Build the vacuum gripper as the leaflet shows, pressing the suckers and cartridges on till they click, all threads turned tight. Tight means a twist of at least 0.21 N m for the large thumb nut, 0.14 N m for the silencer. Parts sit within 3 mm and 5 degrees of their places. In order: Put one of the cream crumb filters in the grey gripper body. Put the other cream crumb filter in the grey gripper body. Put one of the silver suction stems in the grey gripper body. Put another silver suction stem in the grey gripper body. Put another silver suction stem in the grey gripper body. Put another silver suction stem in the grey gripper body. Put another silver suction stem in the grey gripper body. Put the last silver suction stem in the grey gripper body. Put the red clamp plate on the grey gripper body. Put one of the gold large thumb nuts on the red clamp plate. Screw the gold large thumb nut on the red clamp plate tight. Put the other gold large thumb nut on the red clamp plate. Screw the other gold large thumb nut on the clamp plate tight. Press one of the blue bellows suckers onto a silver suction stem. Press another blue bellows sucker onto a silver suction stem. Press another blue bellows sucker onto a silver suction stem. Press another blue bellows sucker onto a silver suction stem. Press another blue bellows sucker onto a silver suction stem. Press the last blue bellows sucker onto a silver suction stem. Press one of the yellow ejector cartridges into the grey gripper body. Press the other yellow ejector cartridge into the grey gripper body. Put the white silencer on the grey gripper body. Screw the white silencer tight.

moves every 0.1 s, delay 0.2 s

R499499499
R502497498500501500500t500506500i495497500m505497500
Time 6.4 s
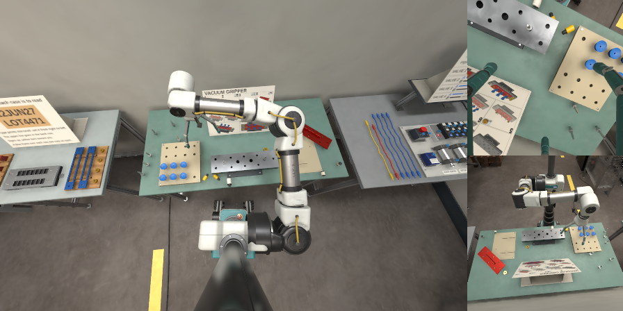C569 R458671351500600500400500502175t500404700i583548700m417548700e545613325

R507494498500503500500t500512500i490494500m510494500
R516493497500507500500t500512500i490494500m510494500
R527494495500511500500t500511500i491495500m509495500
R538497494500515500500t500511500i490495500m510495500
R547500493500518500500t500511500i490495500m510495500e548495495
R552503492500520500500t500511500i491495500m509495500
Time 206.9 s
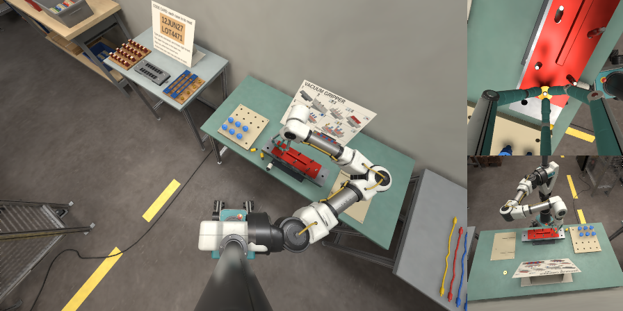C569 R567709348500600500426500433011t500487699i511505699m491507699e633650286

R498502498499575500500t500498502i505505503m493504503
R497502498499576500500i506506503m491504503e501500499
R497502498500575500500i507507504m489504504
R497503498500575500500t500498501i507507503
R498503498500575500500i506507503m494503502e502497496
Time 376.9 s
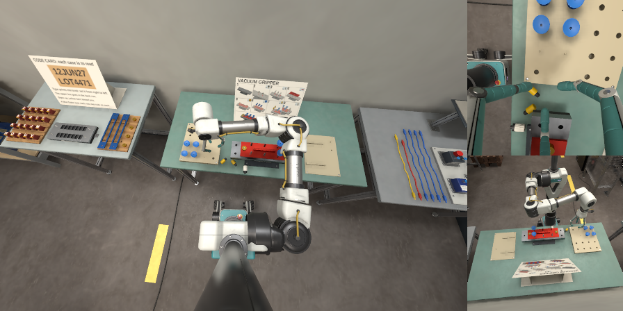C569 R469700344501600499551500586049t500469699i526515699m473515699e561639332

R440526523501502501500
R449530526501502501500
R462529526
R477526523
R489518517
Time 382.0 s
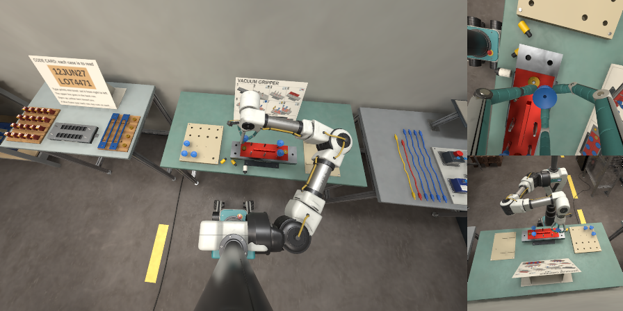C569 R519694352500600500538500593030t500479699i518510699m481511699e599640319

R562499494500496499500
R547505495
R531509496
R516508498499499500500
hold
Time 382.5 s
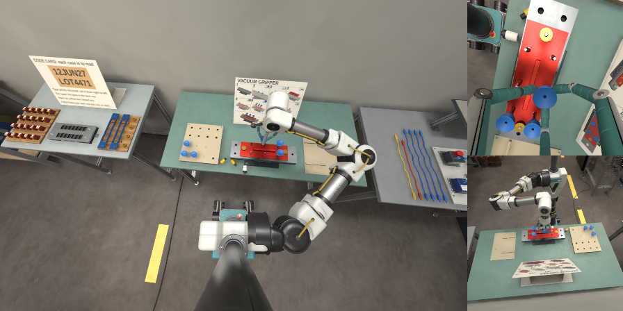C569 R543693350500600500532500595030t500479699i518510699m481511699e618641304

Rm515490494
R499500499500500499500
hold
hold
R498503499501500499500
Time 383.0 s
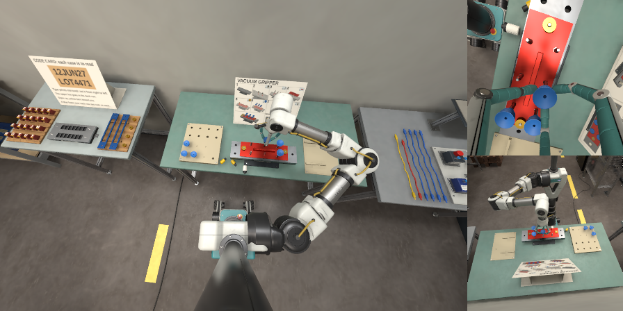C569 R546695350500600500532500595030t500479699i518510699m481511699e621643301

R498506499
R498509499501500499500
R498508499
R499507499
R499506499
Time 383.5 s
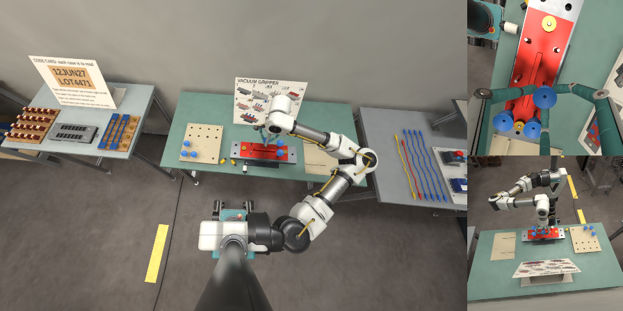C569 R546698350501600500532499595030t500479699i518510699m481511699e620644301

hold
R499502499
hold
hold
hold
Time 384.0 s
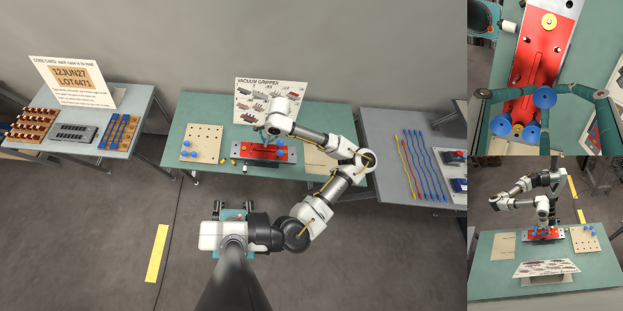C569 R546700350501600501532499595030t500479699i518510699m481511699e621645301

R499503499t500520493i475485490m526484489
R499507499t500529488i464479482m537478481
R499511499t500530488i463478481m538477481
R499512499
R499511499
Rm538477481
R499509499i463478482m538478482
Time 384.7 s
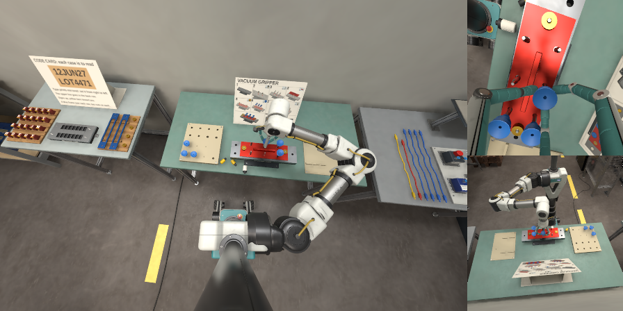C569 R546702351501600501532499595027t500480697i517510698m481511698e621646302

hold
hold
R499505499
R499501499
R499498499
R499495499
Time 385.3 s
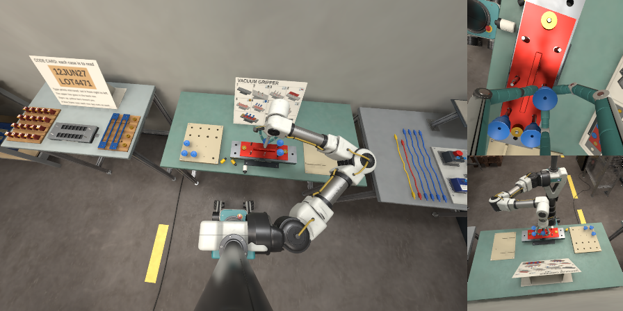C569 R547702351501600501532498595027t500481697i516510698m482511698e621647302

hold
hold
hold
Rt500522492i471483487m529483487
Rt500508498i490494497m510494497
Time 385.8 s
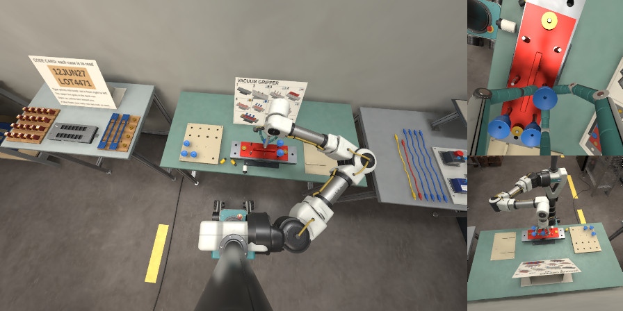C569 R546701350501600501532499595028t500480697i516510698m482511698e621646301

R499496499t500499500i501500500m499500500
Rt500499500i501501500m499501500
Rt500499500i501501500m499501500
Rt500499500i501501500m499501500
Rt500498500i502501500m498501500
Rt500498499
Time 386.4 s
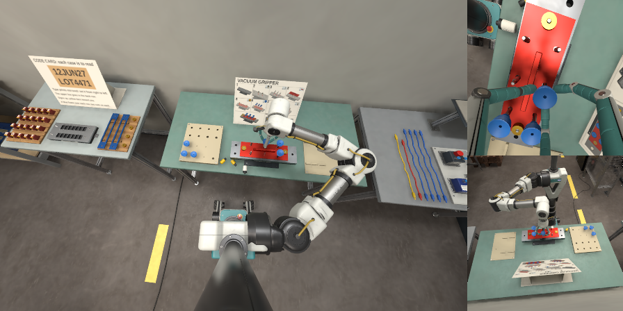C569 R546701350501600501532499595033t500477698i519512699m479513699e621646301

hold
Rt500499500i503501500
R499498498t500496501i505502500m497502500
R498491498t500495502i505503500m496502500
R496483498t500495502
R487478498i502501500
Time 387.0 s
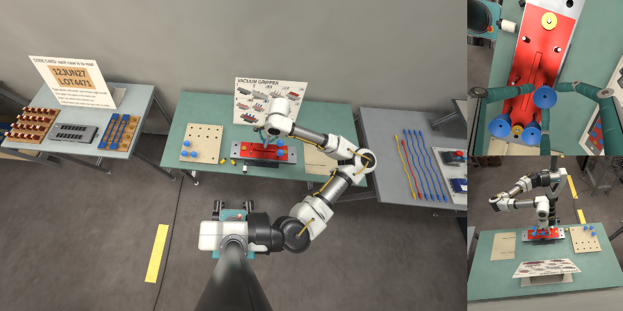C569 R546701350501600501532499595043t500473698i524514699m476514699e621646301

R475478497
R457482496e476485522
R441486494500501500500e466487530
R431492493e456488535
R426496493e451491536
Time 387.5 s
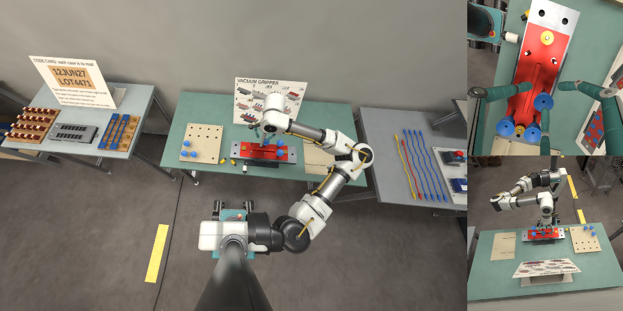C569 R538693350501600501532499595049t500469700i527516699m473516699e616642305

R425500493500501501500
R425502492500502501500
R426504492
R426505492
R426507492500501501500
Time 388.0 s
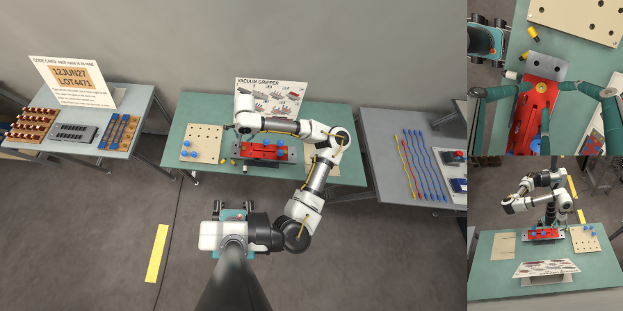C569 R509693347501600500534499594049t500469700i527516699m473516699e596637320

R426509492
R426512492500502501500
R426514492e436501513
R426516492
R427517493501501501500
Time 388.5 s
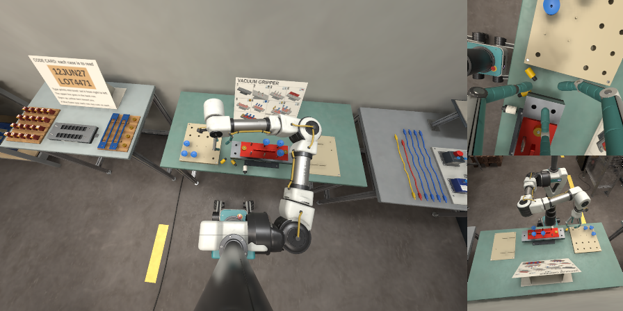C569 R480696344501600500536500593049t500469700i527516699m473516699e571637330

R429521493501501501500
R431524493
R437530493500501501500
R446533494
R462532495
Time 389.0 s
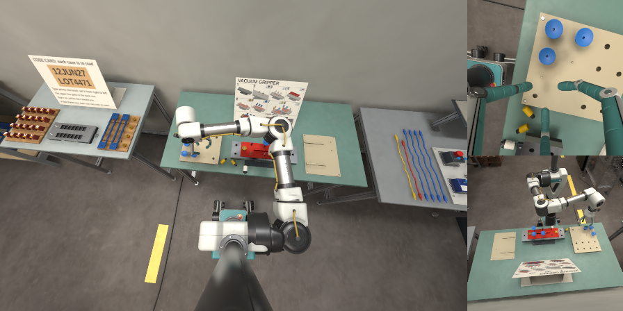C569 R452704342501600500537500593049t500469700i527516699m473516699e544639332

R476527497501501501500
R489517498
hold
hold
hold
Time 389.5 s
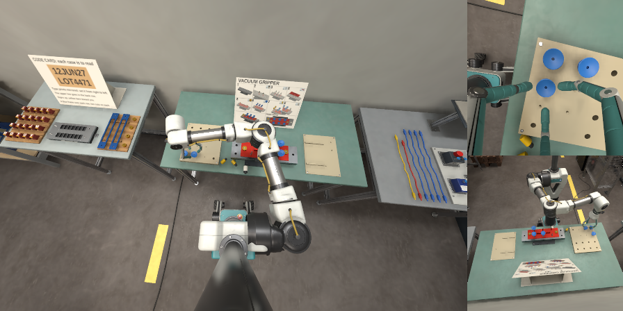C569 R439716341500600500538500592049t500469700i527516699m473516699e531646331

hold
hold
R500505499
R500511500
R500519500
R500523500e499510500
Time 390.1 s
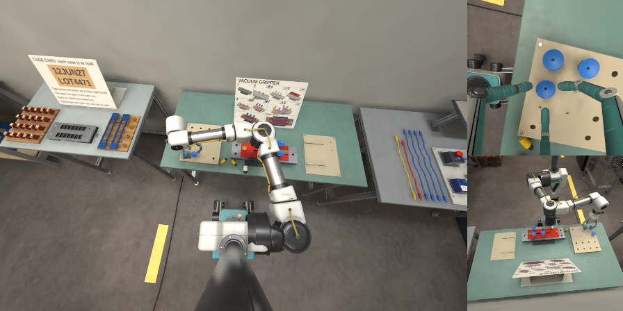C569 R439717341500600500538500592049t500469700i527516699m473516699e531646331

R500522499
R500517499
R500510499
hold
hold
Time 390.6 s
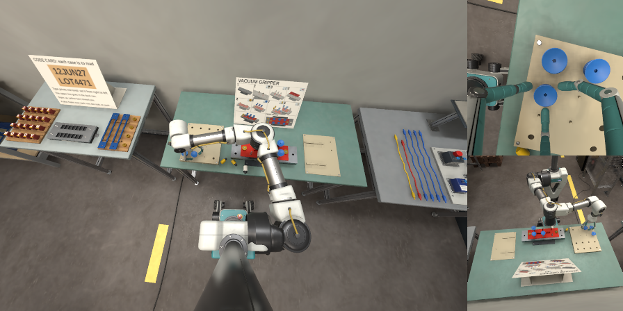C569 R439725341500600500538500592049t500469700i527516699m473516699e531650331

Rt500503500i499499501m501499501
Rt500509500i494496501m506496501
Rt500512500i490494500m510494500
Rt500510500i490494500m510494500
Rt500505499i494497498m506496498
Rt500508497i489494496m511494496
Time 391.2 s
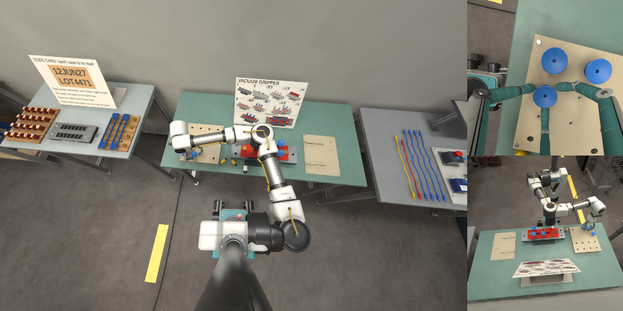C569 R439726341500600500538500592035t500477700i522512700m478512700e531651331

Rt500513495i482490493m518490493
Ri483490494
hold
hold
R499491499
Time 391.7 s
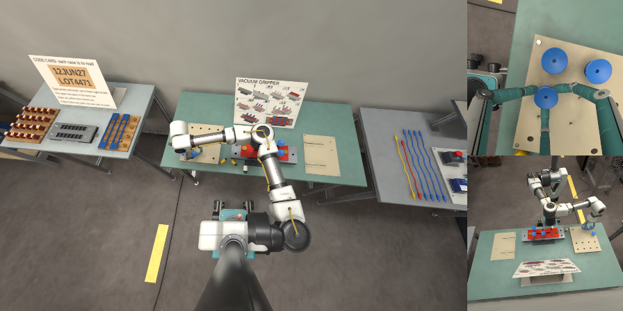C569 R439726341500600500538500592029t500481699i519511699m481511699e531651331

R501483499
R506474499
R516470498
R532467497500499499500
R546466496
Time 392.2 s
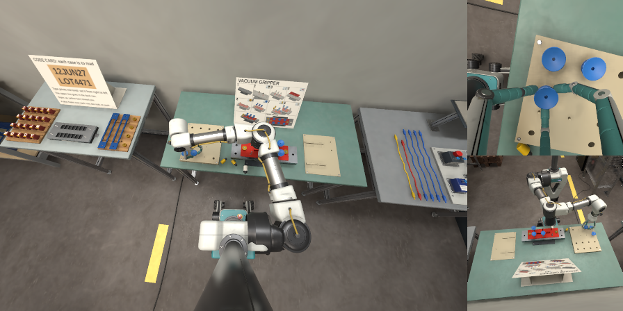C569 R440721341500600500538500592029t500481699i519511699m481511699e532649331

R559468495e556484504
R565471495500499500500e564484501
R568474495
R569475494499498499500
R570477494
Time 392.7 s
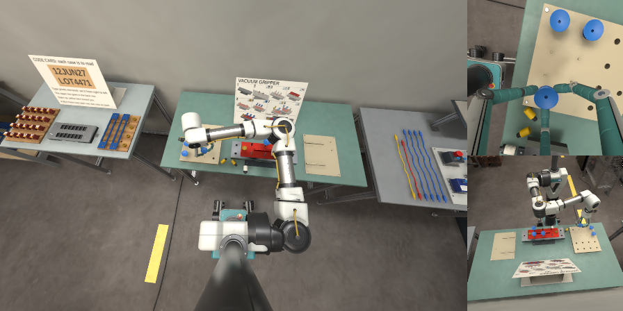C569 R461708340499600501537500593029t500481699i519511699m481511699e550642333

R569479494499498499500
R570480494
R570481495
R570482494500499499500
R570484495
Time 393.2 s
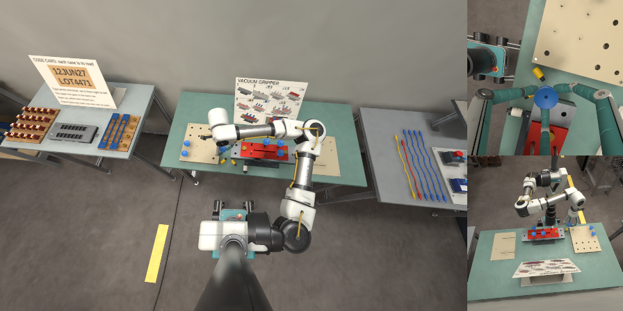C569 R489700338499600500535500594029t500481699i519511699m481511699e577639329

R571485494499498499500
R571486494e563498461
R572488494
R570491494500499499500
R567495495500499499500
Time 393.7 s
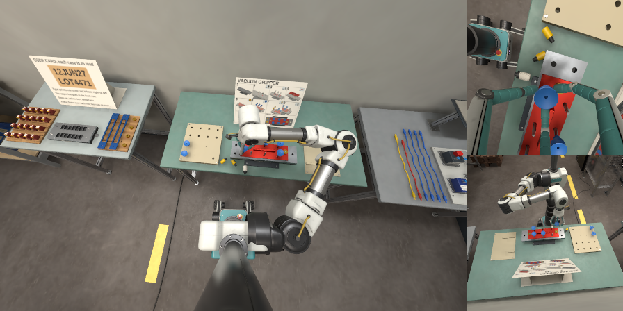C569 R517694336499600500533500594029t500481699i519511699m481511699e602638316

R561499495
R547505496500499499500
R532509497
R516508498500499499500
R506505499
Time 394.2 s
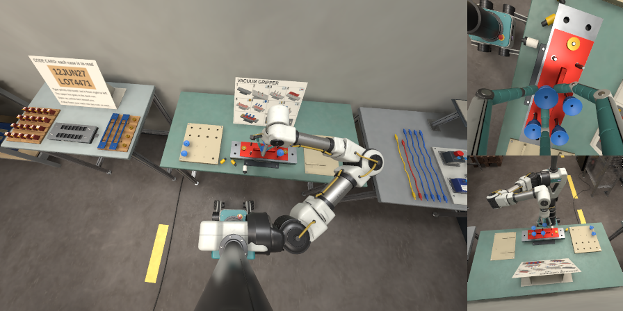C569 R542693335499600500532500595029t500481699i519511699m481511699e622640299

R501501499
Rt500510497i483490494m518491494
hold
hold
R498501499502500498500
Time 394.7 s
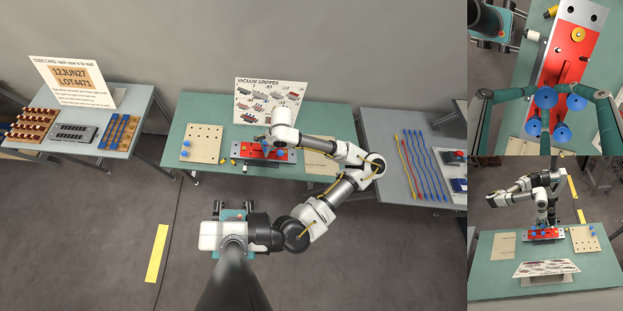C569 R545695335500600500531500595029t500481699i519511699m481511699e625642296

R498503499503500497500
R498507499504500496500
R499510498504500497500
R499511498
R499509499
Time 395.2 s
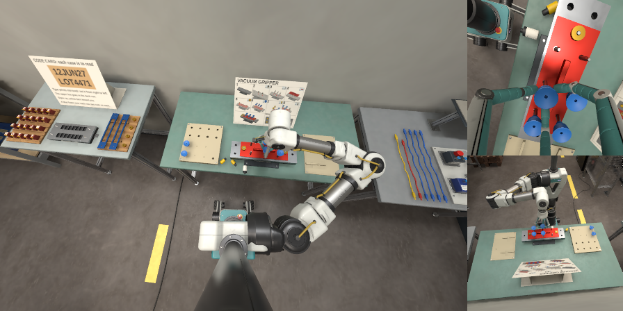C569 R545697335503600503531496595029t500480699i519511699m481511699e624642297

R499506499
Ri482491494
hold
R499499499
hold
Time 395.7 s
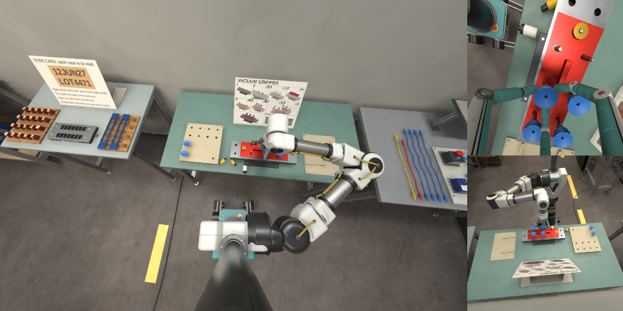C569 R545700335504600505531494595029t500480699i519511699m482511699e625644297

hold
R499503499t500519493i472486488m527485488
R499507499t500529489i460479481m539478481
R499511499t500529489i459479480m539477480
R499512499i460478480m540477479
R499512499
Rt500529488i462477481m539478481
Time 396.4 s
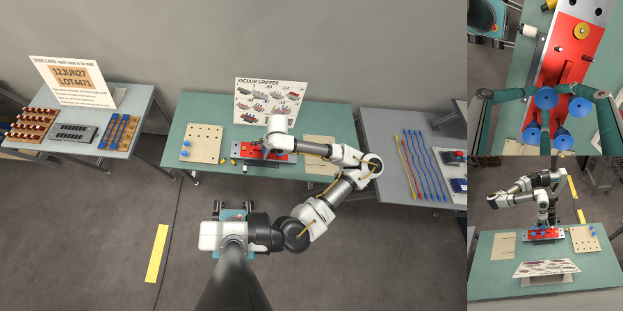C569 R545701335504600505531494595027t500482698i518511698m482511699e625645297

hold
hold
hold
R500505500
R500501500
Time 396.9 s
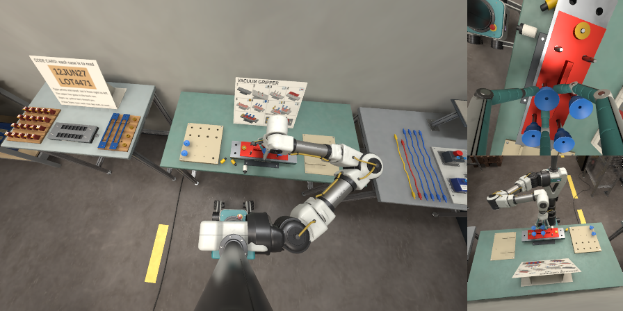C569 R545702336504600506531493595026t500483697i518510698m482511698e625646298

R500497500
R500495499
R499495499
hold
hold
hold
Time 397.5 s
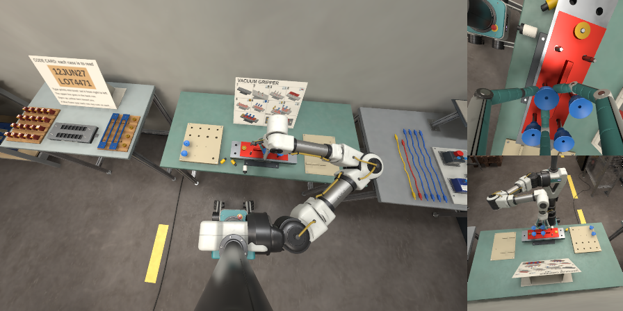C569 R545702335504600505531494595027t500482697i519510698m482511699e625645296

Rt500515495i479489492m520488492
Rt500501500i499500500m500500501
Rt500499500i501500500m499500500
Rt500499500i501501500m499501500
Rt500499499i501501499m499501499
R499498499t500499499i501501499m499501499
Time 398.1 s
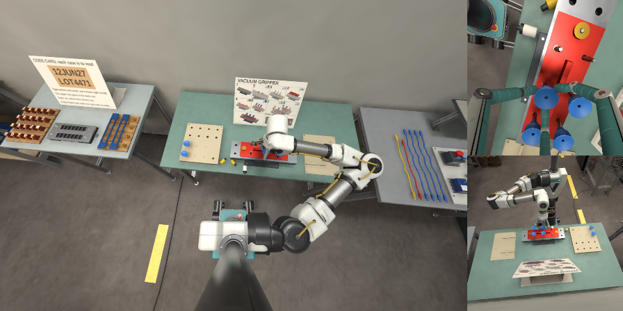C569 R545701335504600505531494595031t500480698i520511699m480511700e625645296

Rt500498499i502501499m498502499
Rt500498500m498501500
R499495499t500494501i504503501m495503501
R499487499t500494502
R492480500500499500500t500494502m496502500
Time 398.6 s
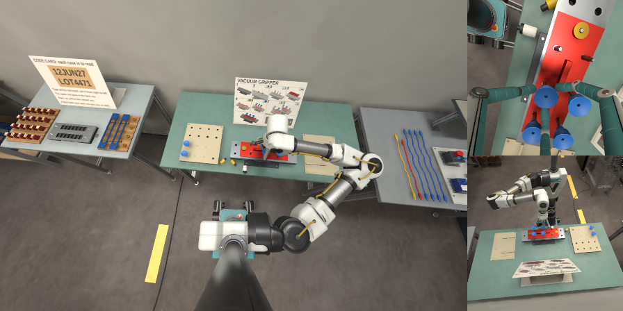C569 R545701335504600505531494595037t500476697i523512698m478513699e625645297

R481478502500497499500i502501500m498501500e488486513
R465480506499494499500t500498501i501501500
R448485510499492499500
R436489512498490500500
R429493513499488500500e445490544
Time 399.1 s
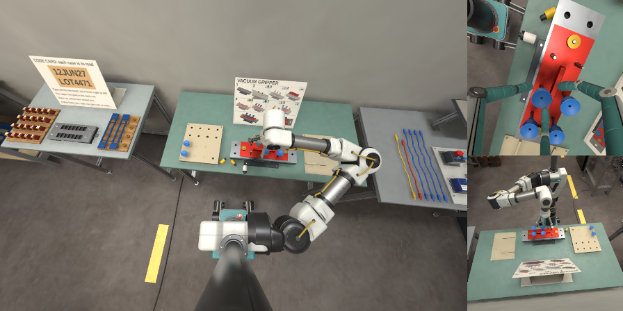C569 R538694337504600505528494596049t500469699i527515699m473516699e620641301

R426496513499488501500e443481538
R425499514499487501500e442482534
R426502514499487501500e439487531
R426503514499487501500e437495529
R426505514500488501500e437501526
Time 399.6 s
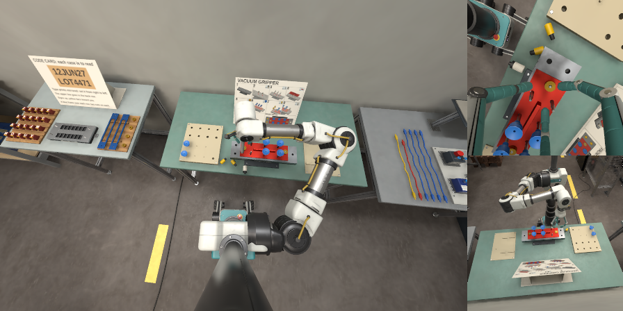C569 R511692342504600503512497599049t500469700i527515699m473516699e598634318

R426506514500488501500e437503522
R427508514500488501500
R426509514500487501500
R426510513500487501500
R427512514500488501500
